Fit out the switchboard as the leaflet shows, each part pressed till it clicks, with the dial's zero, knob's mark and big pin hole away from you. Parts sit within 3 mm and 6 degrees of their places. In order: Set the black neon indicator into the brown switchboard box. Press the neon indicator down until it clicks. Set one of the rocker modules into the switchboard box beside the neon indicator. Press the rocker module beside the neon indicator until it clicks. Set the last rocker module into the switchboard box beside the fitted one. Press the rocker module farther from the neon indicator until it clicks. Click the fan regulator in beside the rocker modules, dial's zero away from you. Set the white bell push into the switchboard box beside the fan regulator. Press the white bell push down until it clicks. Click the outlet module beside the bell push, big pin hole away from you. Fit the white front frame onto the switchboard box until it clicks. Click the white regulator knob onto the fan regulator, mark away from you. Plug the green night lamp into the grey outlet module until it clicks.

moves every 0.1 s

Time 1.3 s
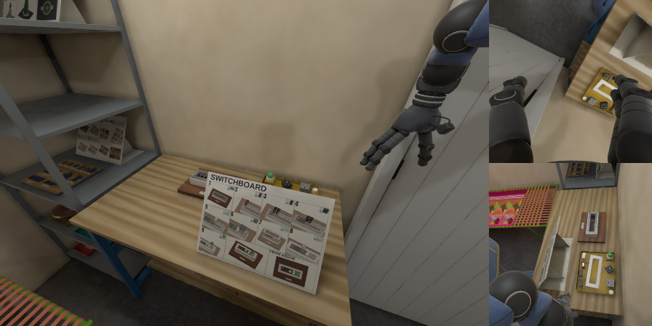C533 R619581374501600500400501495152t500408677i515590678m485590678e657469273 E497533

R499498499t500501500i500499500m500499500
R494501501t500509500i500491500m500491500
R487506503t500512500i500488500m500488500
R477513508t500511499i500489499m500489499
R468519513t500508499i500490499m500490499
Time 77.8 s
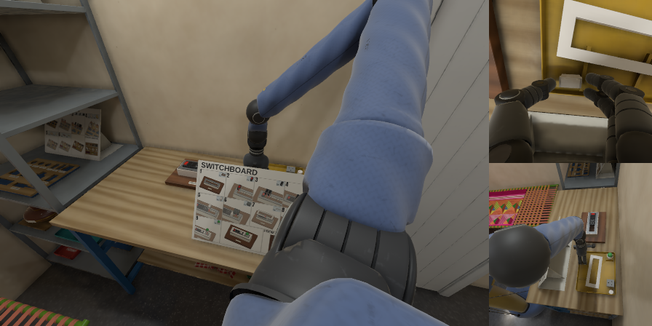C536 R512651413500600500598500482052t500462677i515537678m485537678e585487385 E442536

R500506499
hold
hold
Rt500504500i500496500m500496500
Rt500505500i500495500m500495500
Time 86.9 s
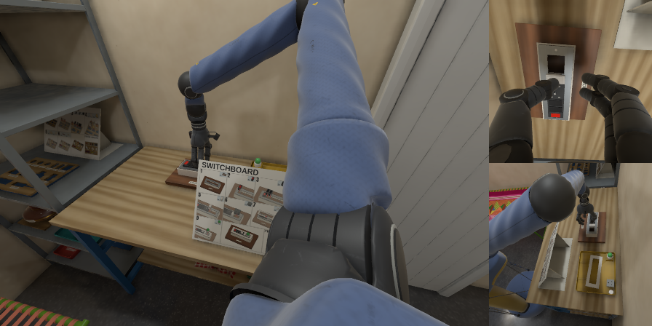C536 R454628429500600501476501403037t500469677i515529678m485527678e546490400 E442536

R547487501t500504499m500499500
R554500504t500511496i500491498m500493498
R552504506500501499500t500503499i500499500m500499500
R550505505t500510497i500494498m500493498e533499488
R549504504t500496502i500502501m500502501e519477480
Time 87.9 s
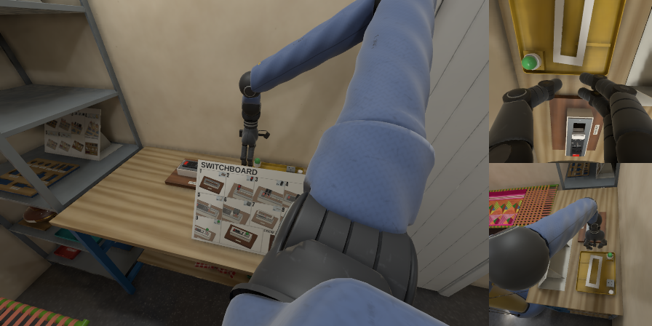C536 R509632435499600500474499403029t500473676i515525678m485525678e585486384 E442536

R553503505
R553503504500501499500
R554503505
R555503505e513491484
R555503505
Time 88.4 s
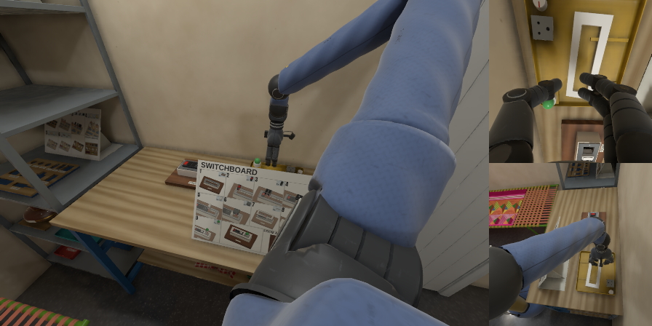C536 R537634438499600499473499404030t500473676i515525678m485525678e597482373 E442536

R553503505
R551504505
R543506503501501499500
R531509502
R517511501
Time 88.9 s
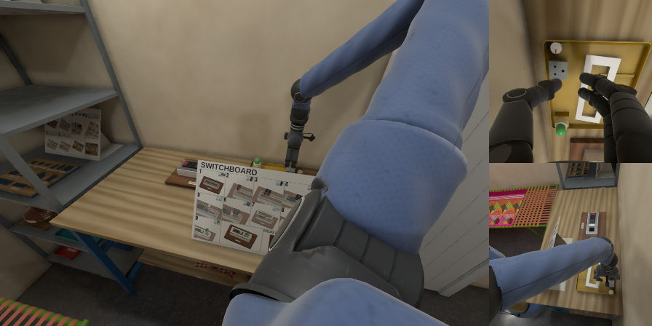C536 R559638441499600500472500404030t500473676i515525678m485525678e602480367 E442536

R508511500
R503507499
hold
hold
R500498498
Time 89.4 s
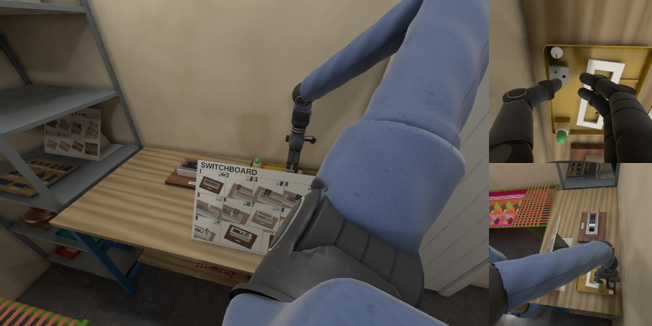C536 R561641441500600500472500404030t500473676i515525678m485525678e603481368 E442536

hold
R500501499
R500506499
R500512498
R500515498
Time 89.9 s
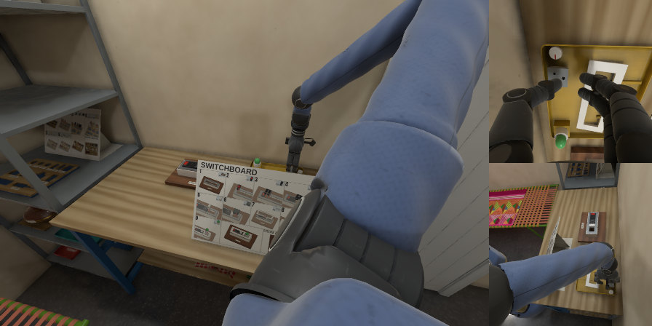C536 R561645441500600500472500404030t500473676i515525678m485525678e603483369 E442536

R500515498
R500512499
R500507499
hold
R500501497
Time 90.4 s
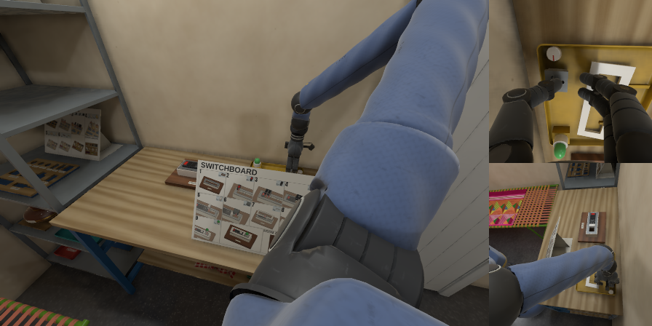C536 R561650441500600501472501404029t500473676i515525678m485525678e603487372 E442536

R499501495
R498501492
R497501490
R497501490
R497501490
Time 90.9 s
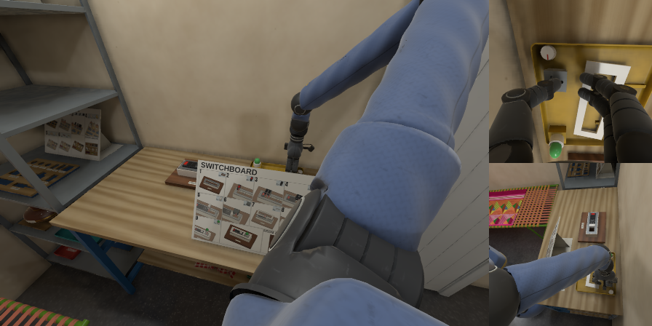C536 R559650438500600501472501404031t500472676i515525678m485525678e604486371 E442536

R497501491
R498500493t500502500
hold
R500497497
R501494498t500502500
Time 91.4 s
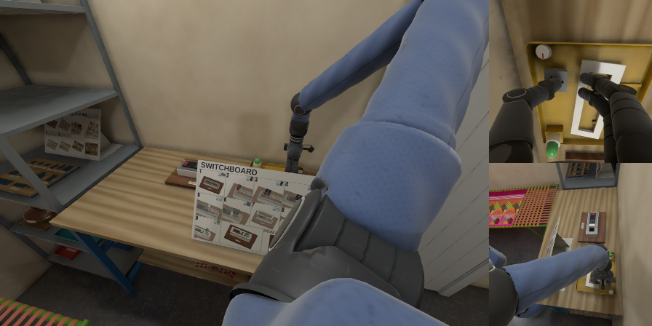C536 R559649436500600501472501404030t500473677i515525678m485525678e604485370 E442536

R501492501
R502492503t500499500
R502494505t500499500
R503497508
R503499510
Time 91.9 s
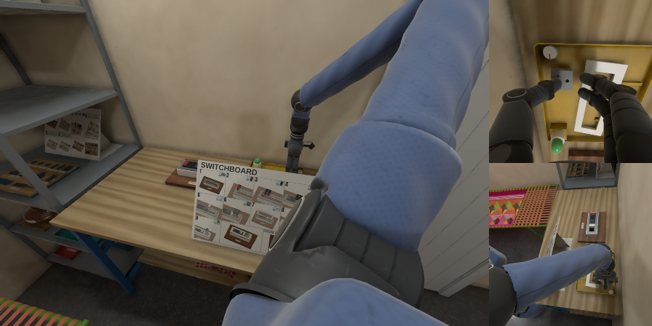C536 R560647440500600500472500404030t500473677i515525678m485525678e603485370 E442536

R503499509
R502498506
R501497503
R500498501
hold
hold
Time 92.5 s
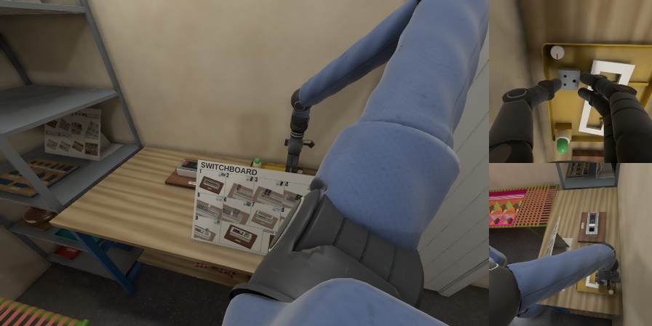C536 R560647442500600500472500404030t500473677i515525678m485525678e603486371 E442536

hold
R500501499
R500504499
R500506499
R500506499
hold
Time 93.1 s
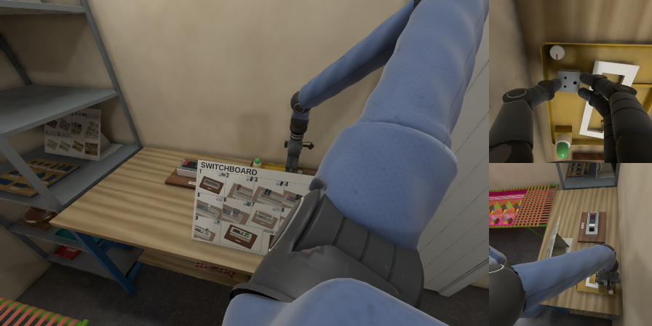C536 R560650443500600500472500404030t500473677i515525678m485525678e603487373 E442536

hold
Rt500504500i500496500m500497500
Rt500505500m500496500
Ri500495500m500496500
Rt500505500i500495500m500496500
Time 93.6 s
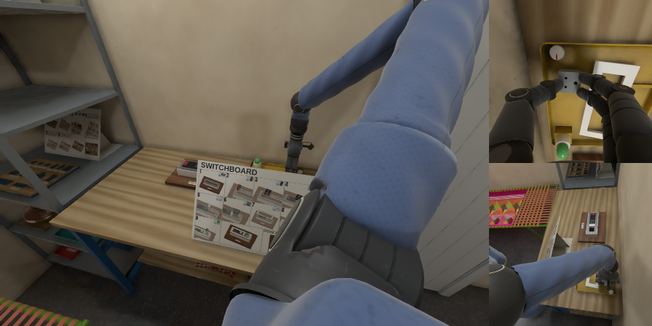C536 R560650443500600500472500404023t500477676i515523678m485522678e603488373 E442536

Rt500505500i500495500m500496500
Rt500501500i500499500m500501500
Rt500506497i500495498m500496498
Rt500512495i500491496m500491497
Rt500516493i500488495m500488496
Rt500516494
R500498499
R500495499
R500491499
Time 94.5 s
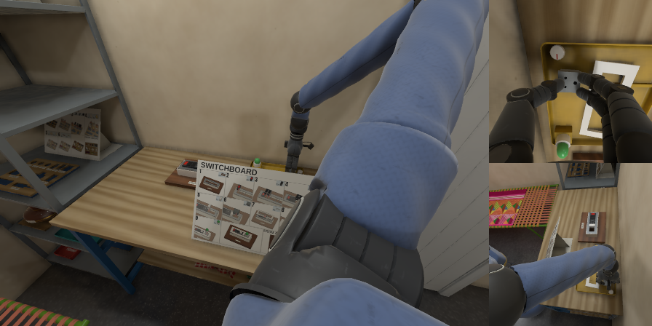C536 R560649443500600500472500404021t500478677i515522678m485522678e603487373 E442536

R500486499
R500483498
R500483498
R501485499
R501491499
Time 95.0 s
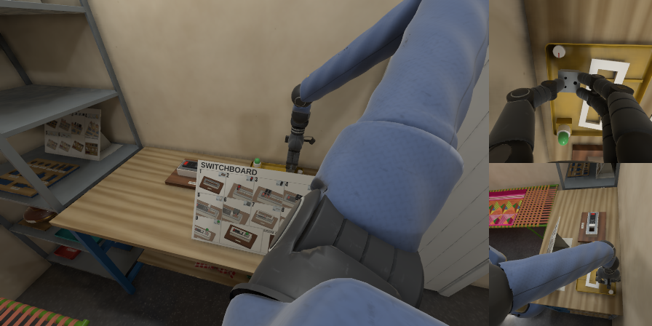C536 R560642443500600500472500404021t500478677i515522678m485522678e603483369 E442536

hold
hold
R491497499500495500500
R481495498500488500500
R468493497500477500500
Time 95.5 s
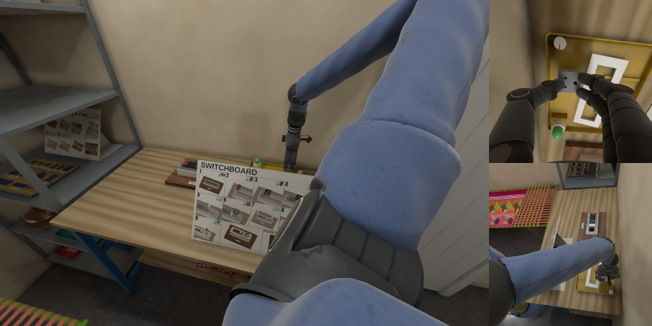C536 R555641442500600500484500401021t500478677i515522678m485522678e601482370 E442536

R458492496500467500500
R454492496500460500500
R456492496500457500500
R458492496500455501500e471493514
R461492496500455501500e470492512
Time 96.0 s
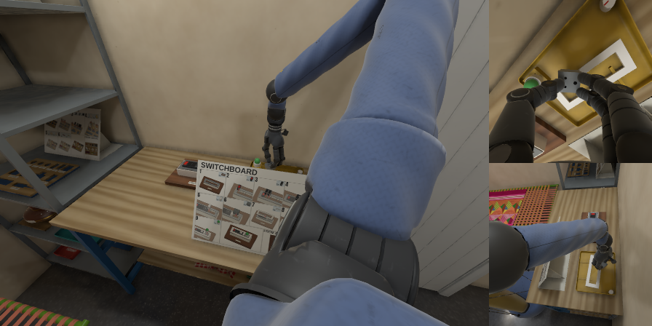C536 R532638441500600499557499418021t500478677i515522678m485522678e587478377 E442536

R463492497500455501500e470493511
R463492497500455501500e470493511
R465493496500456501500e469492510
R465493496500456501500
R466493497500456501500
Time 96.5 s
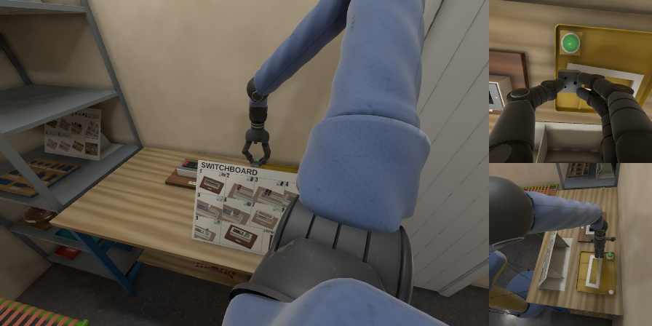C536 R513635440501600499599499486021t500478677i515522678m485522678e570472381 E442536

R465493497501455501500
R464493497500455501500
R463492496500455501500e470498507
R461492496500455501500e478503509
R460492496500456501500e486510512
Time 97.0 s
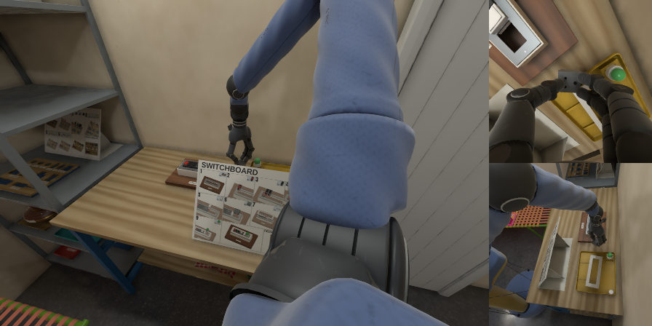C536 R493632439501600499577500564021t500478677i515522678m485522678e553468383 E442536

R456491497500456501500e477507511
R452491497501457500500e461499506
R449491496501466500500e456497505
R450492494500476500500e471508510
R460495496500488501500e484514513
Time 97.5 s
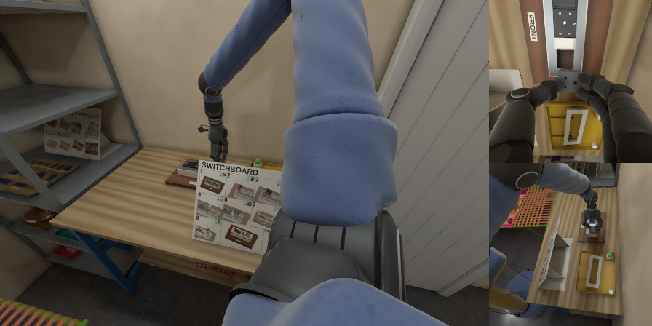C536 R468629438502600500526499597021t500478677i515522678m485522678e536467387 E442536

R471500498
R483503498500500501500
R489504498
R495502498
R499500498
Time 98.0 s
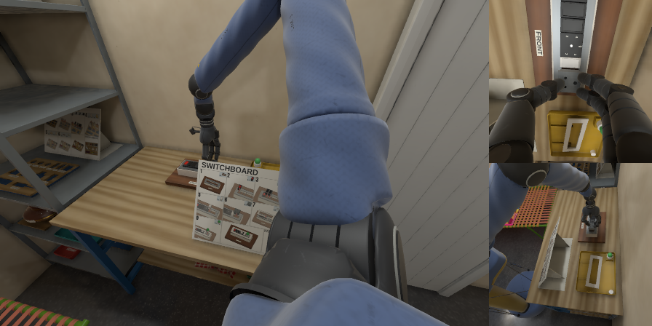C536 R460631438501600500525500597021t500478677i515522678m485522678e530471389 E442536

hold
hold
hold
hold
R501503499
R501507500
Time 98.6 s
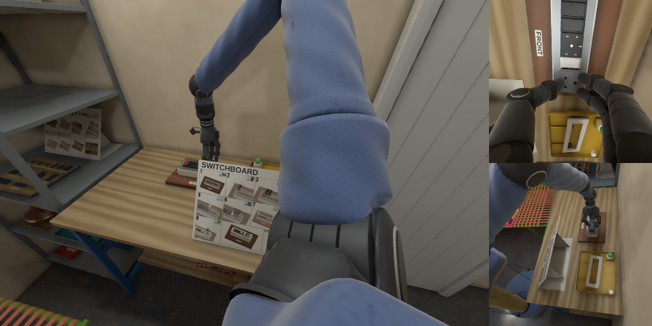C536 R460632438501600500525500597021t500478677i515522678m485522678e530471390 E442536

R501508500
R501506499
R501506498
R500505498
R500503499
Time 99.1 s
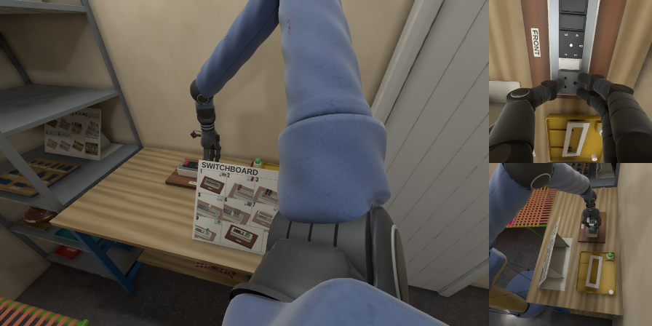C536 R460636438501600500525500597021t500478677i515522678m485522678e529474391 E442536

hold
R501499499
hold
R501499499
R500503499
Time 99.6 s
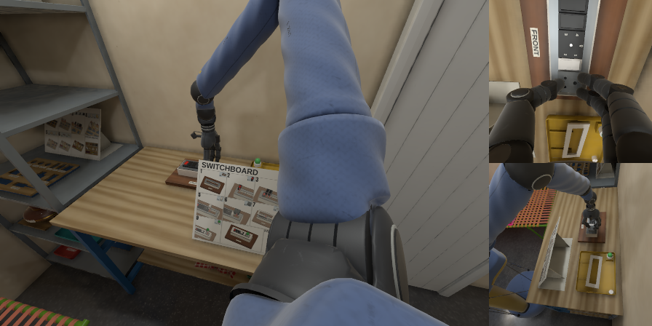C536 R460637438501600500525500597021t500478677i515521678m485521678e529474392 E442536

R500508499500500500500
R500511499
R501510499
R501509499
hold
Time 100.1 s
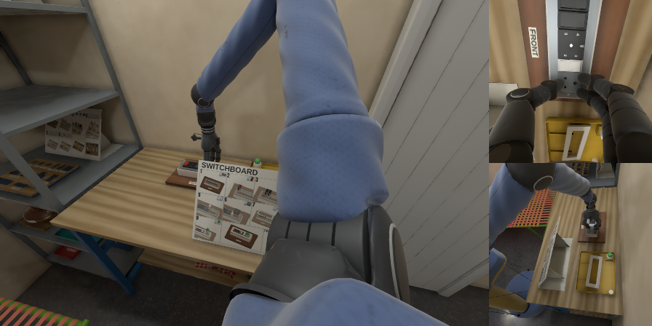C536 R460639439501600500525500597021t500478677i515522678m485522678e528476394 E442536

R501509499
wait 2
R501504499
R501500499
R501497498
R501495498
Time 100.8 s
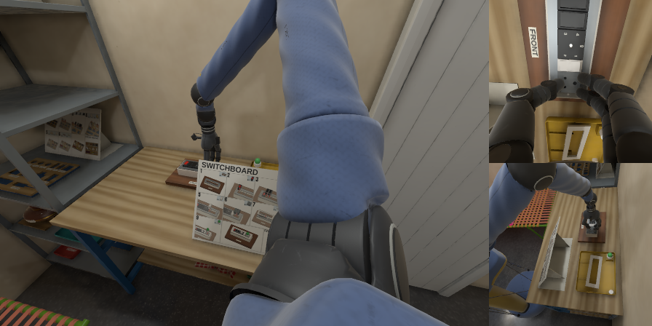C536 R460639438501600499525501597021t500477677i515521678m485521678e529475393 E442536

hold
hold
Rt500515495i500489497m500490497
Rt500507497i500495498m500495498
R501495499t500499499i500501500m500501500
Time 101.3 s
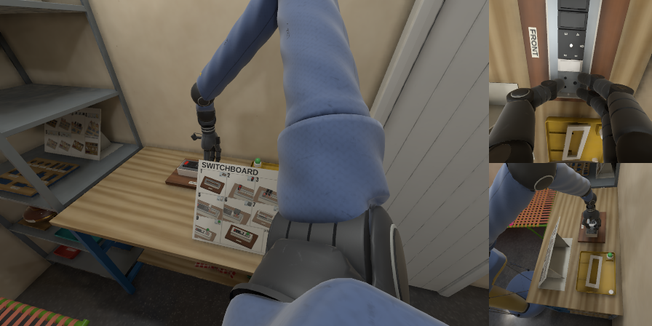C536 R461639437501600500525500597021t500477677i515521678m485521678e529475392 E442536

Rt500496500i500504500m500503500
Rt500496500m500504500
hold
Ri500501500
hold
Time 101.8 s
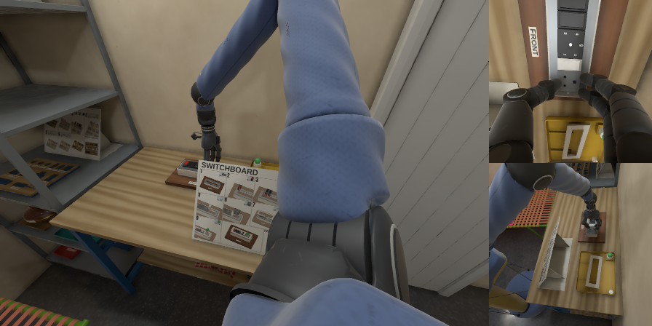C536 R461638438501600500525500597029t500473677i515525678m485525678e529475392 E442536

hold
R500498498
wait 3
R504490498500501500500
R509482497500505500500t500496500i500504500m500504500
R523480495501518500500t500487500i500513500m500513500
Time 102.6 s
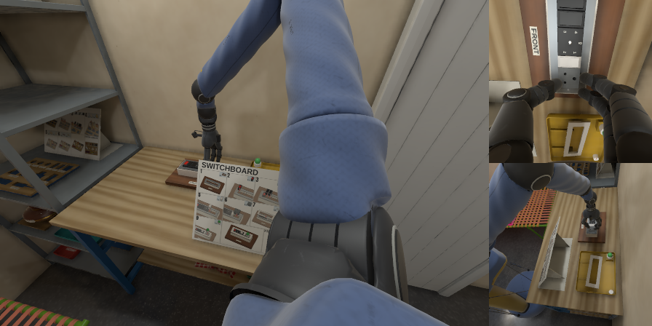C536 R462634437501600500528500596031t500472677i515526678m485526678e532473390 E442536

R536484494501532500500t500482500i500519500m500519500
R541489494501541499500m500515500
R539495494501544498500t500492500
R536499494501545498500
R533499495501545498500
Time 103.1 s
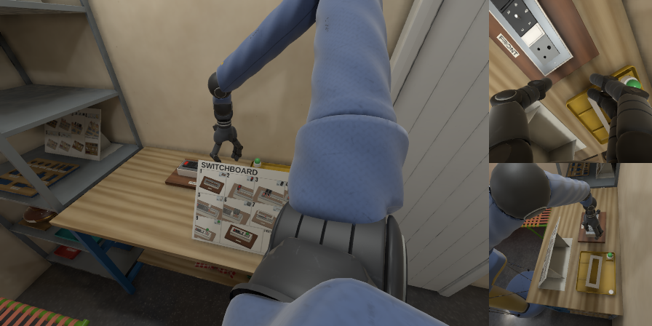C536 R481630435502600501584498554067t500455677i515544678m485544678e555475389 E442536

R532498494500545498500
R531498494500546497500
R531499495500546497500
R530499495499545497500
R530499495499545498500
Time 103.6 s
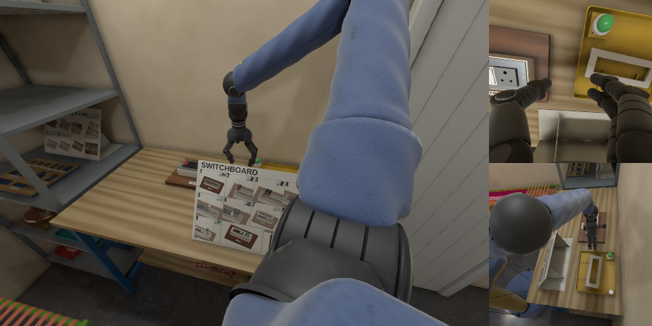C536 R498630432505600498596495474067t500454677i515544678m485544678e573482388 E442536

R530498495499545498500e526514497
R531498495499545497500e525512495
R532498495498545497500e526512494
R532499495498545498500e529513492
R534499495498545499500e531511489
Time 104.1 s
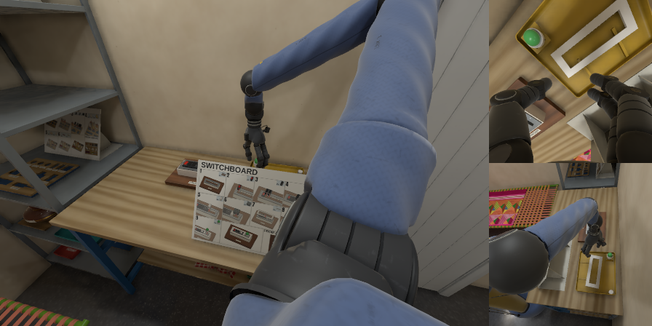C536 R514630430503600492545491411067t500454677i515544678m485544678e589488383 E442536

R538500494498545499500
R540502493498544499500
R540512493498539499500
R537521494498531499500
R526526496499518499500
